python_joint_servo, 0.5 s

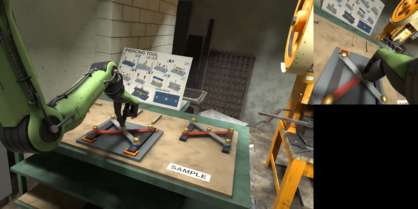R joints 1 15 108 -75 25, 488 -266 74, 1 0 -100, 93 -36 1, 0, tips 13 37 124, 19 47 124, 7 43 70, -10 41 62. Torso joints 839. Base. Camera -205 -603 427, 90 28 -34, 34 -94 10
arm.servo_j([0.024, 0.262, 1.880, -1.302, 0.440])
arm.gripper.move(0.000)
arm.move_thumb(0.013, 0.037, 0.124)
arm.move_index(0.019, 0.047, 0.124)
arm.move_middle(0.007, 0.043, 0.070)
arm.move_ring(-0.010, 0.041, 0.062)
torso.move(0.839)
base.move(0.000, 0.000, 0.000)

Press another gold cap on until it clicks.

arm.servo_j([-0.037, 0.210, 2.020, -1.366, 0.353])
arm.move_thumb(0.015, 0.046, 0.122)
arm.move_index(0.018, 0.046, 0.124)
arm.move_middle(0.007, 0.043, 0.071)
arm.move_ring(-0.010, 0.041, 0.063)
